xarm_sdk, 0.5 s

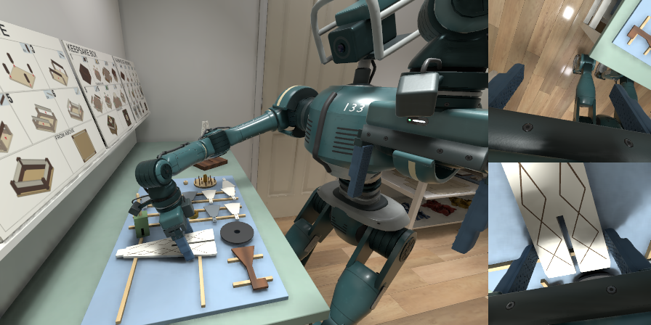R 499 -67 811, -30 8 -95, -26 -97 0, 86. L 332 301 1072, 0 0 -100, 0 -100 0, 110. Base. Camera 612 413 1209, -46 -82 -34, -88 48 4
right.set_servo_cartesian([499.1, -66.9, 811.3, 179.8, 18.1, -15.0])
right.set_gripper_position(667)
left.set_servo_cartesian([331.6, 300.8, 1072.0, 179.8, 0.1, 0.2])
left.set_gripper_position(850)
base.move(0.0, 0.0, 0.0)

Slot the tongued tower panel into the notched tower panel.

right.set_servo_cartesian([499.7, -62.6, 834.5, 180.9, 15.3, -15.7])
right.set_gripper_position(586)
left.set_servo_cartesian([331.5, 300.6, 1071.7, 179.8, 0.1, 0.2])
base.move(-0.1, 0.0, 0.0)
